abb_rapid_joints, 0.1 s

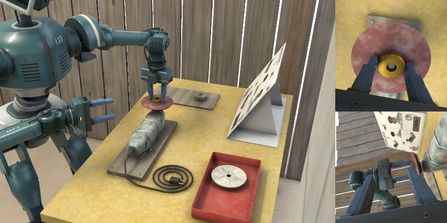R joints 57 41 -85 128 -23 -16 -8, 365 79 198, 34 94 -1, 0 0 -100, 50. L joints 48 72 -39 127 -93 105 158, 346 317 146, 0 0 -100, 94 34 0, 42. Torso joints 360. Base. Camera 1330 -626 858, -61 62 -49, 71 70 0
T_ROB_R: MoveAbsJ [56.6,40.5,-85.4,128.5,-22.9,-16.4,-7.7], vmax, fine, tool0;
T_ROB_R: g_MoveTo 50.5;
T_ROB_L: MoveAbsJ [47.9,72.3,-38.6,126.7,-93.3,105.4,158.4], vmax, fine, tool0;
T_ROB_L: g_MoveTo 42.1;
Set_torso [360.1];
Set_base [0.0,0.0,0.0];

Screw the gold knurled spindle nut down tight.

T_ROB_L: MoveAbsJ [47.9,72.1,-38.6,126.8,-93.3,105.4,161.0], vmax, fine, tool0;
T_ROB_L: g_MoveTo 5.6;
Set_base [0.0,0.1,0.0];
